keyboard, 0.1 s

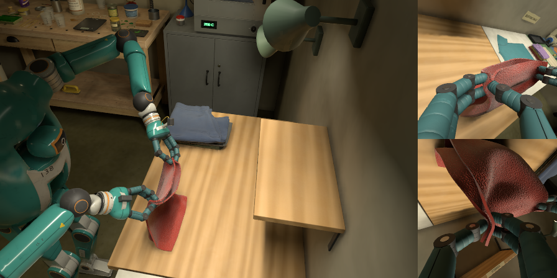R -151 769 568, 69 58 43, -24 -39 89, 0, tips 0 -7 143, 12 10 146, -12 10 145. L -109 767 748, 46 56 -68, -56 -41 -72, 0, tips 0 8 143, 12 -8 145, -12 -7 144. Base. Camera 1783, 2 66 75, 100 -3 0

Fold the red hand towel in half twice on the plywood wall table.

R> a4 f6 w1 L> a4 f7 w1
